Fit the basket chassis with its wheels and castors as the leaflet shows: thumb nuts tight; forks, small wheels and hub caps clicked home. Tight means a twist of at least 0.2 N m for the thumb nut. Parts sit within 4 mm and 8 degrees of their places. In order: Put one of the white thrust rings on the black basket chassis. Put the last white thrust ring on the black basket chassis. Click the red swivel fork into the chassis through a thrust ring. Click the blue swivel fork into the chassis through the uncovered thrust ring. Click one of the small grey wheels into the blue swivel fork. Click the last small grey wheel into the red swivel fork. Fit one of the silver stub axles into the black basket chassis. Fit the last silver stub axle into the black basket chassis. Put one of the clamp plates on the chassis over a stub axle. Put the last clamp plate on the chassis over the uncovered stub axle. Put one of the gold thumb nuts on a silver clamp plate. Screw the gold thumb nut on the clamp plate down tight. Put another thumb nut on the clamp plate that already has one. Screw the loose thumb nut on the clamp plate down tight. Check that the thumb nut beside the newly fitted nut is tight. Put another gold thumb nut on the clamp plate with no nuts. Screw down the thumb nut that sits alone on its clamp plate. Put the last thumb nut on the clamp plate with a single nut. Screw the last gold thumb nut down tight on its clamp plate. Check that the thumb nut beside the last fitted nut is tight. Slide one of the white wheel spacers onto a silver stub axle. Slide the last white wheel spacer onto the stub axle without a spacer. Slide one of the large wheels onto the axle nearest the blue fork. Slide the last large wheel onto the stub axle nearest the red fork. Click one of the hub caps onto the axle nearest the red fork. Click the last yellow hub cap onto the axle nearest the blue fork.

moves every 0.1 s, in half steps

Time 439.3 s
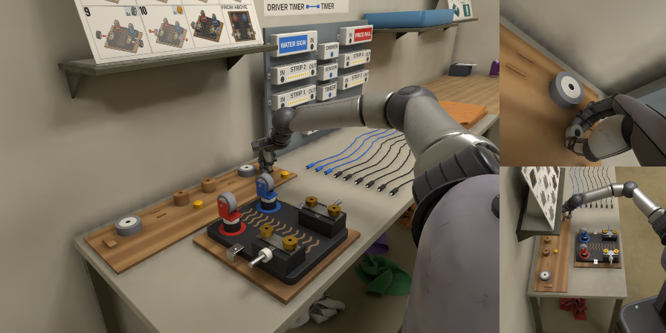C524 R508603476500600500465500594014t513526605i520552605m505554605r492534550e576543410

R525442473485506510500
R552428445466512518500
R575428418449518528500t501510497m500494498r500501499
R593436398436522534500t501511497i499495499e588622462
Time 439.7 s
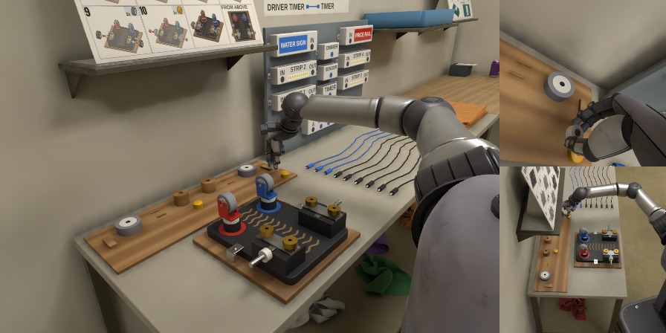C524 R515593470492599487470510595014t513526605i520552605m505554605r492534548e586551408

R600442388428522537500t501512496i499494498m500493497e573616458
R607452386425524539500r499501499e566602451
R609464387422524538500e561592444
R606482389419526541500e561582437
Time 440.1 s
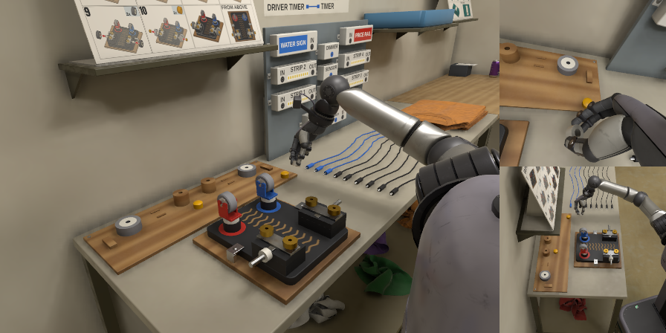C524 R527586454472586457476537590014t513526604i520552605m505553605r491536547e597568401

R603500391416526543500e569566427
R598524395411528544500e574558413
R592544396408530546500e578552401
R584556399408530546500e577542392
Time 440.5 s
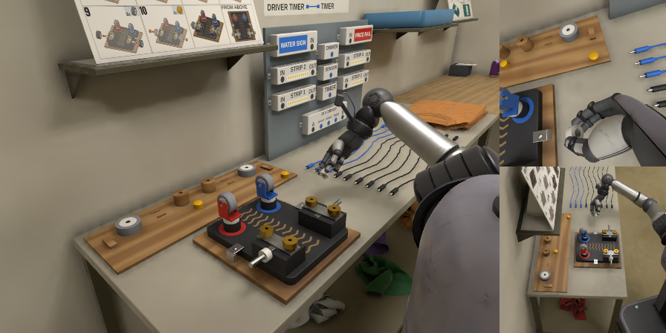C524 R544587435445545430475571566014t513526604i520552605m505553605r491536547e608579389

R570560404414528544500e574526392
R540544417436522534500e562504410
R509528431459514521500e547490434
R493512454e528486464
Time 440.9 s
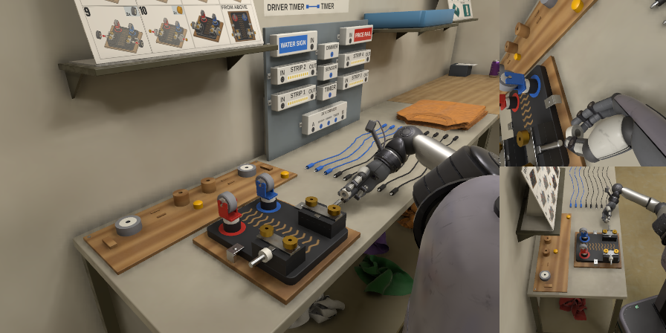C524 R552593423431507428466585541014t513526604i520552605m505553605r491536547e619582374

R489506473
hold
hold
hold
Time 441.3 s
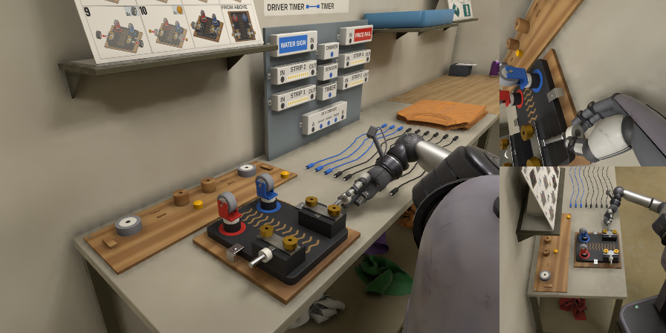C524 R551594418430501429465586536014t513526604i520552605m505553605r491536547e620581372

hold
hold
hold
R496500501
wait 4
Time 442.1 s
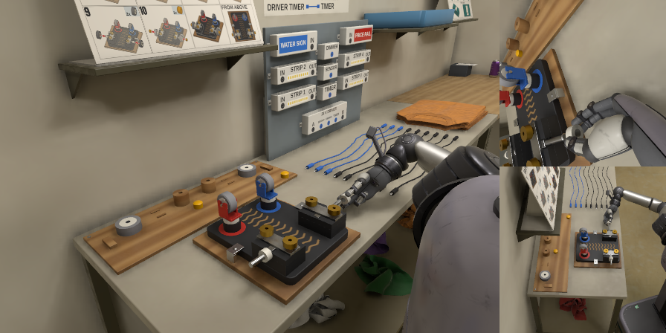C524 R550594419430501429465586536014t513526604i520552605m505553605r491536547e620581372

R490496492502502499500t500512497
R483492485501504497500
R479492480
R480496482
